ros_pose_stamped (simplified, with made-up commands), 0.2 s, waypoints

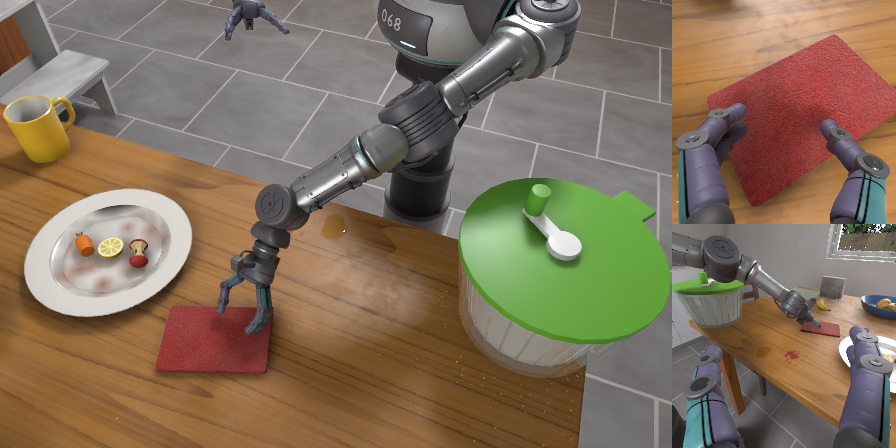R 259 -203 1018, 42 90 -7, 90 -41 11, 83, tips 0 -50 96, 8 49 97, -8 49 97. L 554 134 824, 73 25 -64, 24 -96 -10, 50, tips 0 31 96, 8 -30 97, -8 -30 97. Camera 708 528 1498, -43 -49 -76, -76 65 0
right_pose: {position: {x: 0.2589, y: -0.2028, z: 1.0180}, orientation: {x: -0.595, y: -0.425, z: -0.594, w: 0.335}}
right_gripper: {position: 0.0832}
right_thumb: {thumb_x: 0.0000, thumb_y: -0.0498, thumb_z: 0.0961}
right_index: {index_x: 0.0076, index_y: 0.0490, index_z: 0.0969}
right_middle: {middle_x: -0.0076, middle_y: 0.0490, middle_z: 0.0969}
left_pose: {position: {x: 0.5544, y: 0.1338, z: 0.8240}, orientation: {x: -0.901, y: -0.091, z: -0.412, w: 0.096}}
left_gripper: {position: 0.0502}
left_thumb: {thumb_x: 0.0000, thumb_y: 0.0312, thumb_z: 0.0962}
left_index: {index_x: 0.0076, index_y: -0.0303, index_z: 0.0969}
left_middle: {middle_x: -0.0076, middle_y: -0.0303, middle_z: 0.0969}

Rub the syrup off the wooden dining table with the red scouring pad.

right_pose: {position: {x: 0.2589, y: -0.2030, z: 1.0180}, orientation: {x: -0.595, y: -0.425, z: -0.594, w: 0.335}}
left_pose: {position: {x: 0.5546, y: 0.1337, z: 0.8187}, orientation: {x: -0.901, y: -0.091, z: -0.412, w: 0.096}}
left_gripper: {position: 0.0508}
left_index: {index_x: 0.0076, index_y: -0.0307, index_z: 0.0960}
left_middle: {middle_x: -0.0076, middle_y: -0.0307, middle_z: 0.0960}
